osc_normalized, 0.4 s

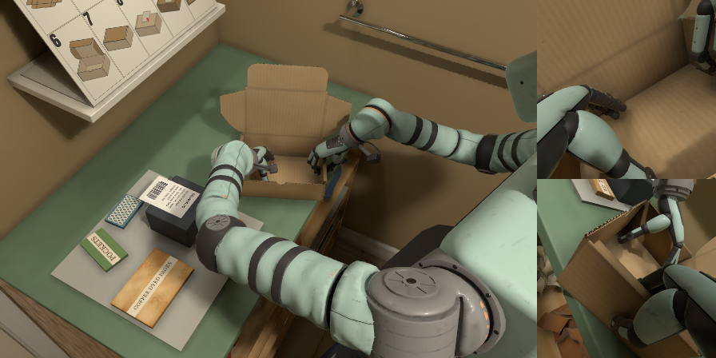R 464 -98 851, 0 0 -100, 70 72 0, 4, tips 13 34 101, 18 50 104, 4 52 103. L 556 7 837, -23 -29 -93, -72 70 -4, 81, tips 13 11 103, 18 -89 104, 3 -90 105. Base. Camera 23 495 1695, 47 -43 -77, -65 -76 3

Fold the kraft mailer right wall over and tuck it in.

[0.000, 0.000, 0.000, 0.000, 0.000, 0.000, 1.00, 0.004, 0.026, -0.011, -0.001, -0.020, -0.005, 0.000, -0.013, -0.004, -0.007, 0.013, 0.026, 0.000, 0.000, 0.000, -1.00, 0.000, 0.000, 0.000, 0.000, 0.000, 0.000, 0.012, 0.000, -0.002, 0.000, 0.000, 0.000]
